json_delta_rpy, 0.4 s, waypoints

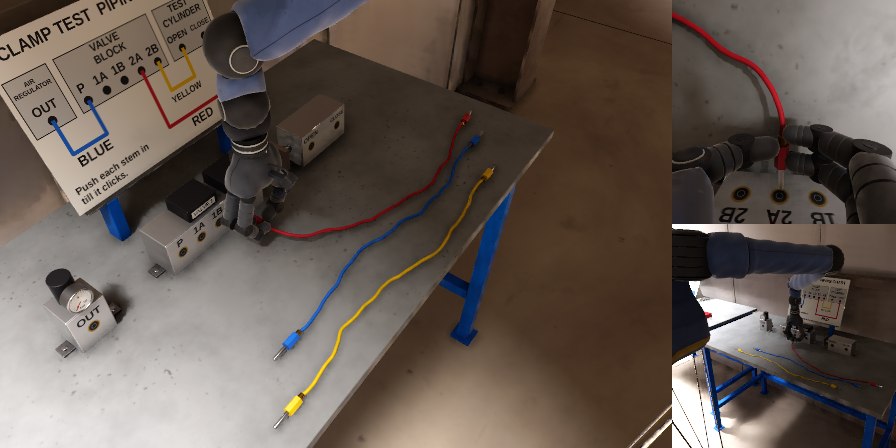R 830 -131 39, -1 0 -100, 4 100 0, 4, tips 0 -16 159, 15 8 162, -15 12 161. Base. Camera 311 398 807, 38 -57 -73, -83 -55 -1

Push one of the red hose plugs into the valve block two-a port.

{"arm": {"position": {"x": 17.1, "y": -0.4, "z": 0.9}, "rotation": {"roll": 0.0, "pitch": -0.1, "yaw": 0.0}, "grip": 0.00, "thumb": {"thumb_x": 0.0, "thumb_y": 17.5, "thumb_z": -10.5}, "index": {"index_x": 0.0, "index_y": -16.0, "index_z": -10.0}, "middle": {"middle_x": 0.0, "middle_y": -14.5, "middle_z": -8.0}}, "base": {"forward": 0.1, "left": 0.1, "turn_left": 0.0}}
